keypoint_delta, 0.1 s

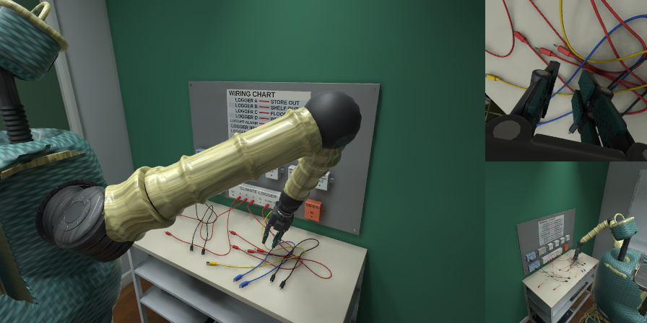R 97 664 931, -31 93 21, 91 35 -20, 29. Camera 766, -1 34 94, 100 2 0

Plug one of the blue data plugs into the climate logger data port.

R480496500508511462513502489
